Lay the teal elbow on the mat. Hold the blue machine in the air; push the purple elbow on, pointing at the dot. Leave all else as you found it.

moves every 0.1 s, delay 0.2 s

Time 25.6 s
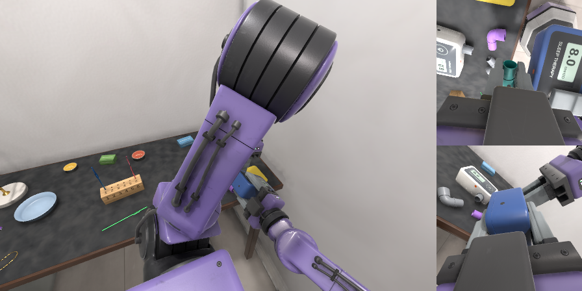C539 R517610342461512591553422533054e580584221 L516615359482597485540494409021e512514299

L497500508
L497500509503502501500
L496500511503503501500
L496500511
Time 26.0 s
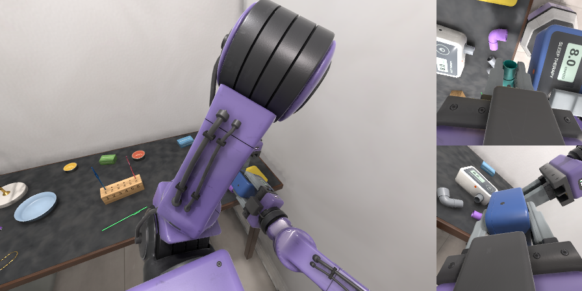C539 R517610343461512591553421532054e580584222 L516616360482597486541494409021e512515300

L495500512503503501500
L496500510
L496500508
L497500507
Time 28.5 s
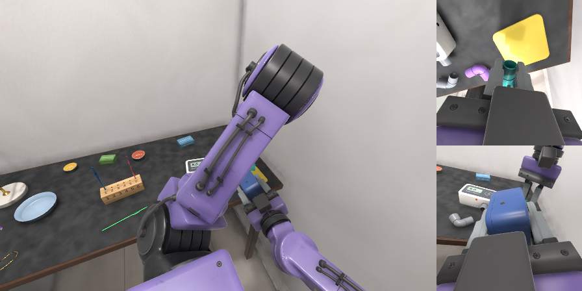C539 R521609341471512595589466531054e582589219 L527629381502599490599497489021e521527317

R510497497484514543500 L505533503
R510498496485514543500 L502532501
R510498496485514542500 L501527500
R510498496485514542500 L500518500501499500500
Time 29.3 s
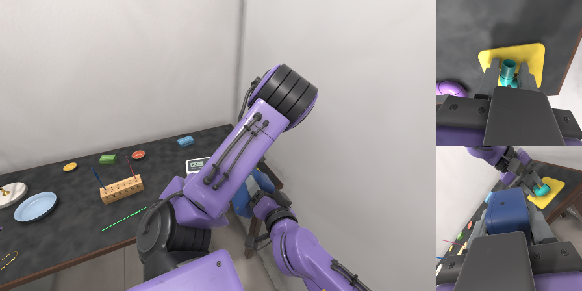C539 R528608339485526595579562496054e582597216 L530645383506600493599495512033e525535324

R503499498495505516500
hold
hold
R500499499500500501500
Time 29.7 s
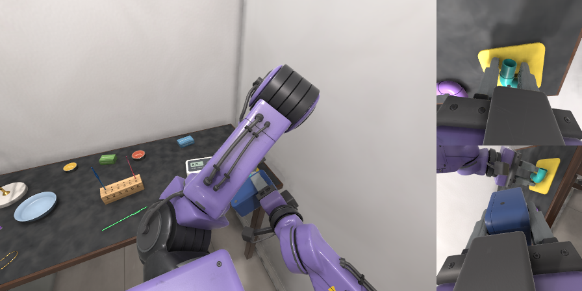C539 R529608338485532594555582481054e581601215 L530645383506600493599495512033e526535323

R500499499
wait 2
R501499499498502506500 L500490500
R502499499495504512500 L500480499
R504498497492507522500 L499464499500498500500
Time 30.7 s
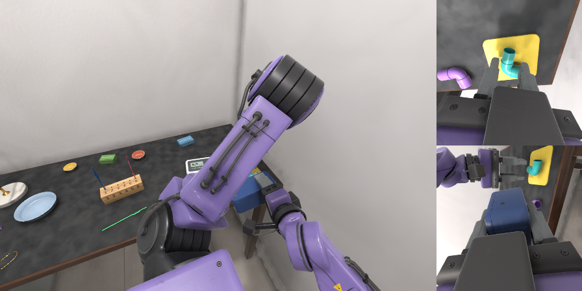C539 R531608337484537591526591468054e580604215 L530633382506600494598495518033e524529317

R504498497491508524500e494511500 L480497486499455505500
R502498498494505515500 L479500485499454505500
L479500485499454505500
L479500485499454505500
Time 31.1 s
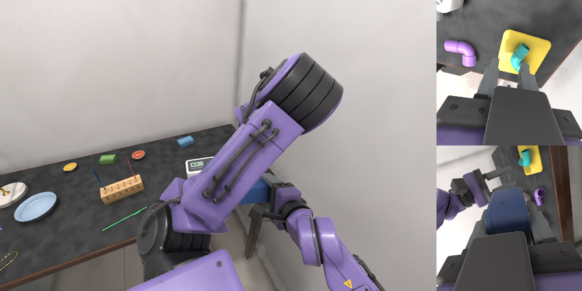C539 R532608336481542589496590457054e578608215 L524630378504600495579500561033e526528311

L479501485499454505500
L479501484499454506500e510505488
L479501484498454506500e510506489
L480501484498454506500e510506490
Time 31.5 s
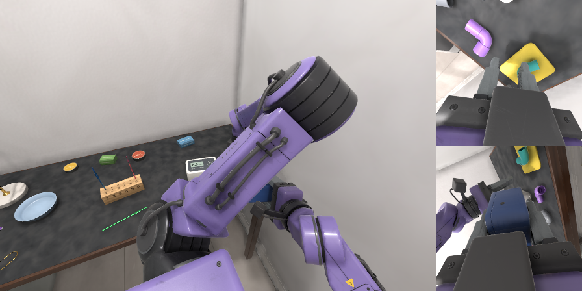C539 R532607336481542588493589456054e578608215 L517631373501600495539504592033e529529307

L480501484499453505500e508505492
L480501484499454505500e507505493
L480501485499455505500e506504494
L482500486499461505500e504504496
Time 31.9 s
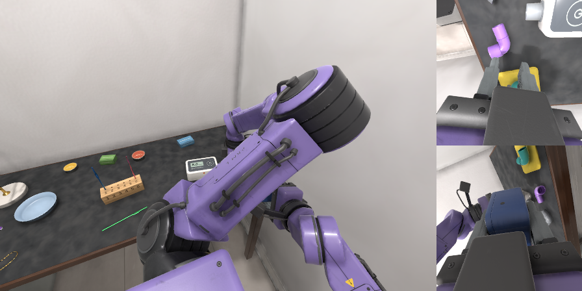C539 R532608336481542589494589456054e578608215 L510631368498600493487507599033e532531304

L486500489499469504500e503503497
L491500493500480503500
hold
hold
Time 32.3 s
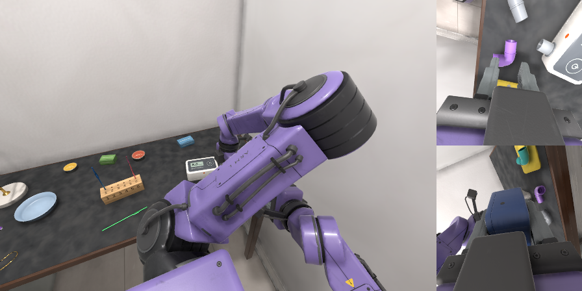C539 R532607336481542589494589456054e578608215 L505631364496600491451506587033e533531303

hold
hold
L498506498
L496513496500500499500
L495520495
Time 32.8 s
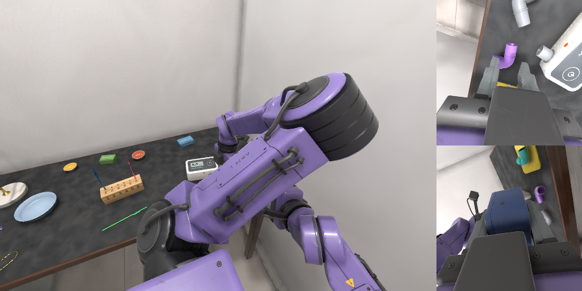C539 R532607336481542589494589456054e578608215 L505631364496600491448506585033e533532303

L495524496
L497526497
L498526498e505512513
L499524499
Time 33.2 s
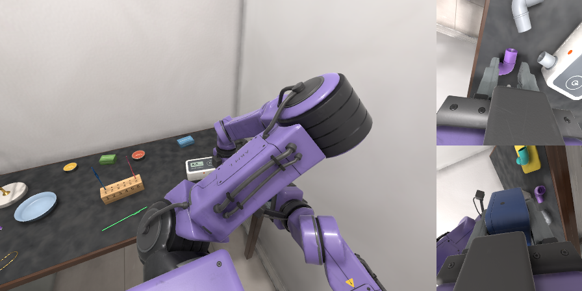C539 R532607336481542589494589456054e578608215 L504638363497600491448506585033e533533307

L500520500
L500513499
L500507499
hold
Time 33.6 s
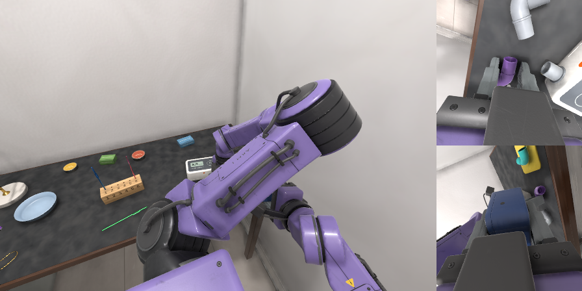C539 R532607336481542589494589456054e578608215 L503645363497600491448506585033e534537311

hold
hold
L500499500500500500467
hold
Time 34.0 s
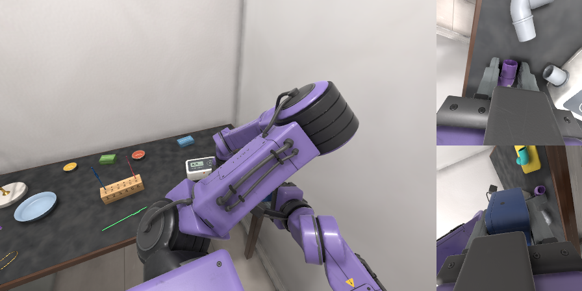C539 R532607336481542589494589456054e578608215 L503646363497600491448506585033e535537311

hold
hold
L500500500
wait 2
L500491499
L500482499
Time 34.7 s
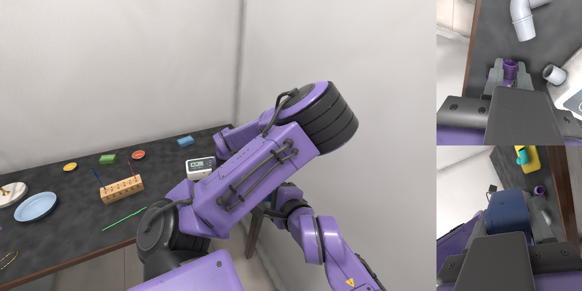C539 R532607336481542589494589456054e578608215 L503646363497600491448506585021e534537311

L501468500
L505459500499502497500e492482481
L515458502496506490500
L528462504493511482500
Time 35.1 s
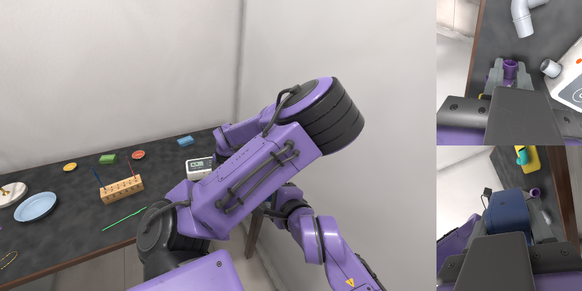C539 R532607336481542589494589456054e578608215 L504638363497600491448506585021e533533307

L539471505490516474500
L544478503490518471500
L539481492491515475500e467480516
L530481481494511482500e478483498
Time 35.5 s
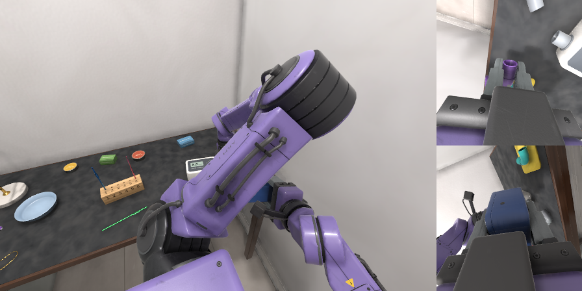C539 R532607336481542589494589456054e578608215 L514628364518596481465524590021e523525310

L519482474497506490500e489486484
L511485474
L505491481
hold
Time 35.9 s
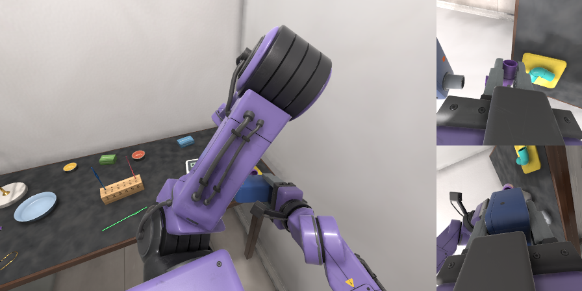C539 R532607336481542589494589456054e577608215 L522623358531592474478533592021e517520307

R500500500
hold
hold
L500499499
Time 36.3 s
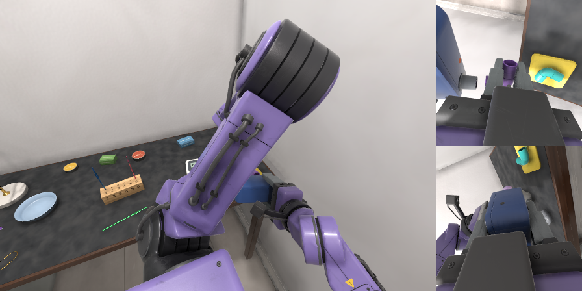C539 R532608336481542588494589456054e578609215 L523622355531591473479534592021e517519305

hold
hold
L500499499
hold
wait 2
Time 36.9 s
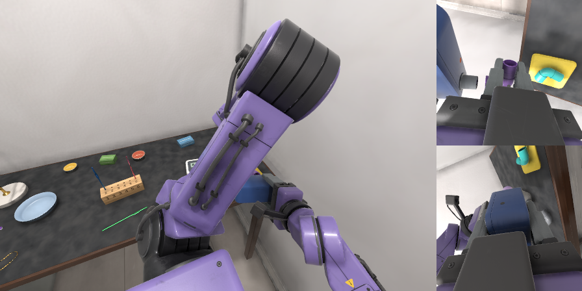C539 R532608336481542589494589456054e578609215 L523622355531591474479534592021e517519305

hold
L501498497502500499500
L502497494504500498500
L503496492504501498500
L502496491
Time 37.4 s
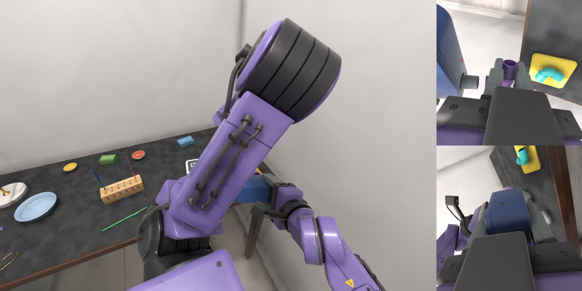C539 R532608336481542588494589456054e578609214 L523621354531591474479533592021e517519304

L502496490501501499500
L502495489
L503494487499501499500
L503493485499502499500
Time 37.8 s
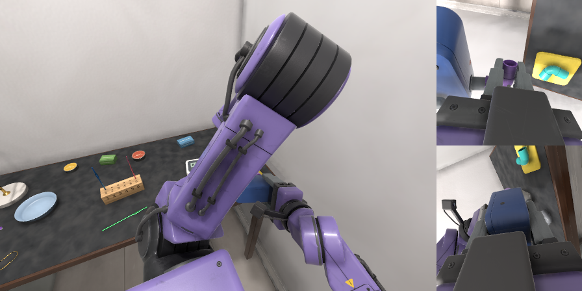C539 R532608336481542588494589456054e578609215 L524620351533592477480531593021e516517299

L504493484499504498500
L504494486500505498500
L503495488
L502496488499502499500e501500489
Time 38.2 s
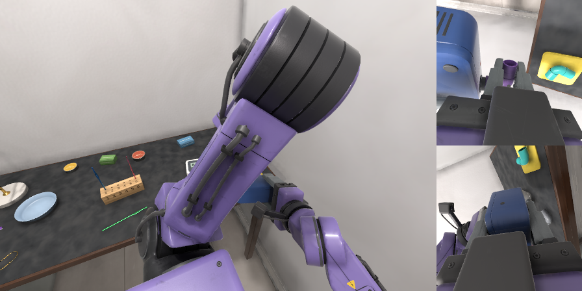C539 R533607335481542589494590456054e578608214 L525618348533591477481530593021e515516295

L501496488497501500500e500500492
L501497489495501499500e499499497
L502498490495503498500e496498504
L503498491495505497500
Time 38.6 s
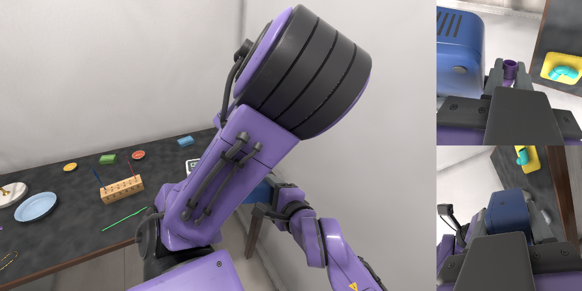C539 R533607335481542589493589456054e578608214 L525617346533591477480531593021e515516293

R498503506501500501500 L503498492497507497500
L502497492500507498500
L501497492500504499500
L500498492500501500500
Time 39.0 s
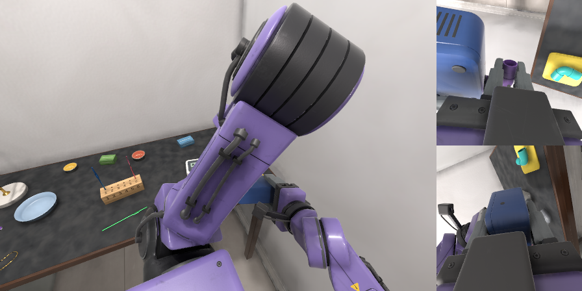C539 R533606334481543589493589456055e579608213 L525617346534590474482533593021e515515294

R497504507 L499500496500500501500
L499502501500499501500
L498504504500499501500
L498504506501499501500
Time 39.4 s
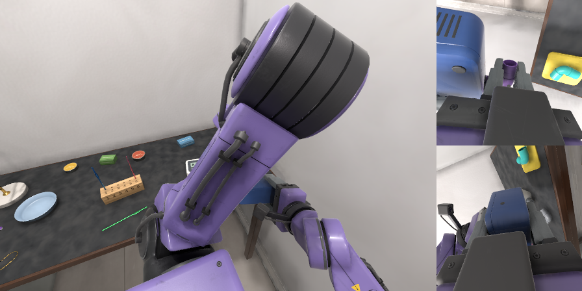C539 R533606334480542589493590456054e579608213 L525617346533591476481532593021e515515293

L498504507
L498503507502499501500
hold
hold
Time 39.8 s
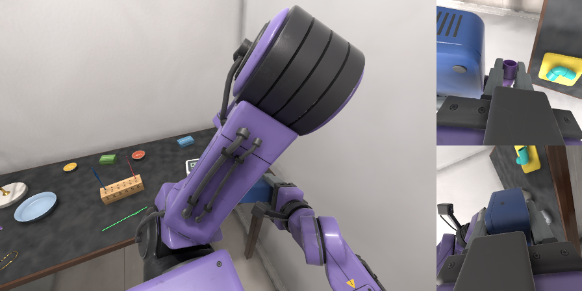C539 R532608336480542589493589456054e578609214 L524618348533591476480531593021e515516295

hold
L499501502
hold
hold
L500500500
L501499497500499500512
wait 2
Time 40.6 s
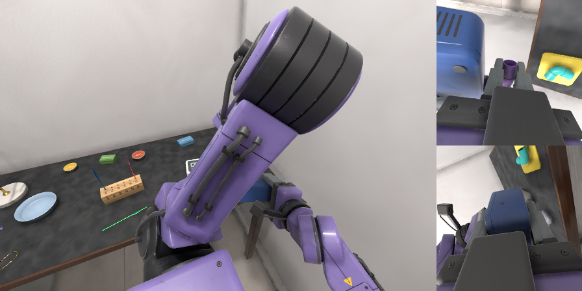C539 R532608337480542589493589456054e577609215 L524618349533592477480530593021e516516296

hold
L499498500
L497491501
L494482504e496497493
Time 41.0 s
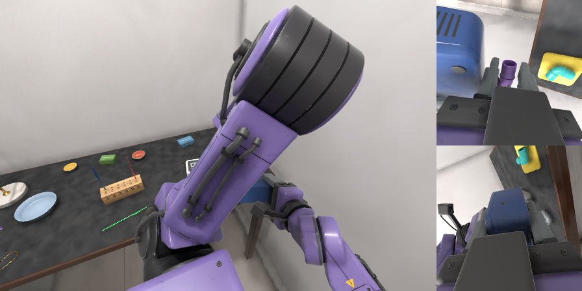C539 R532608336480542589493589456054e578609215 L524618348533592477479531593033e515516295

L489468507e491494489
R499500499501500499500 L485458510500502499500e485492490
R498499498505497496500 L484456510498509495500e480490502
R494496496510492492500 L485460510495518490500e482493517
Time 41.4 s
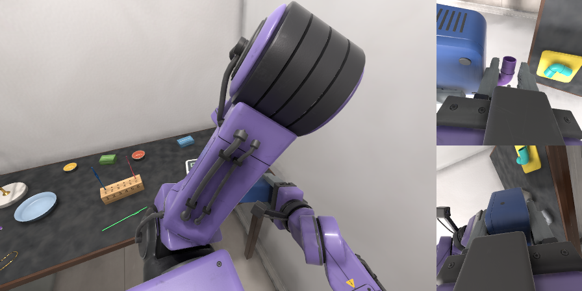C539 R532607336480542589493590456054e578609215 L523614349533592477479531593033e514515293

R491493493517486486500 L489469508493526485500e490499532
R488492491523481481500 L492476508492531482500e496505540
R486491489527477478500 L493481506491534480500e492506544
R484490487529476477500 L493484504491535480500e490508544
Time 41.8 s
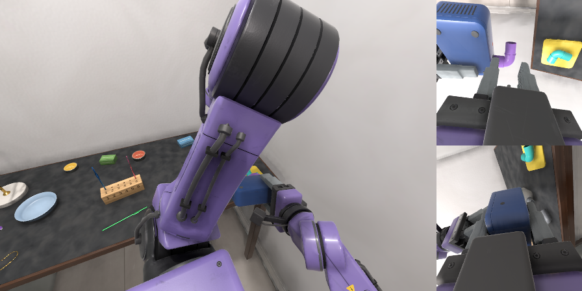C539 R531606335476534591507594467054e579611211 L518599353537586466501536593033e509513299

R482490486530475476500 L493486502491535479500e484507542
R482490486530475476500 L493489499491535479500e479506539
R484490486530476476500e522409506 L495492495491535479500e477506536
R488491485530477476500e511411512 L496496491491535479500e478506532
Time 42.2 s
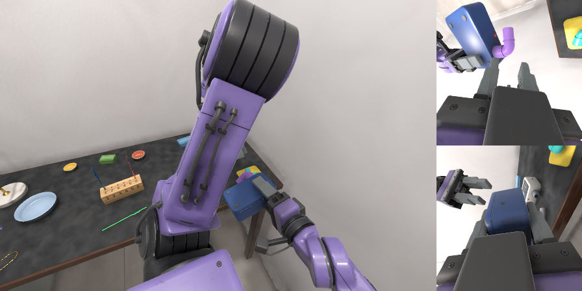C539 R524604331457514589536593503054e586602207 L516594354538573443544540581033e504515313

R487492483530476475500e499429514 L498500487491534479500e483508527
R486494482530475475500 L499504482491534480540e489509523
R484495481529474475500 L502509476491534480540e497509518
R484496482529474475500 L504513471491534480540e505509513
